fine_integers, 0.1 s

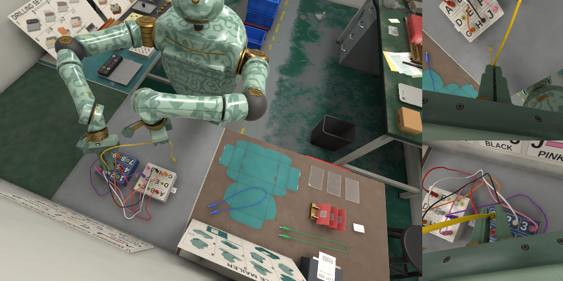R 658 -135 153, 55 32 -77, 51 -86 1, 10. L 515 32 246, 0 0 -100, -77 -64 0, 2. Base. Camera 761 273 875, -44 -11 -89, -36 93 6
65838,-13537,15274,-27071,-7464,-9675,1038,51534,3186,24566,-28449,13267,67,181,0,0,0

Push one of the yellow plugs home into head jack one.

66533,-13745,12196,-27077,-7250,-9775,0,51534,3249,23306,-28460,13269,66,0,5,18,-2
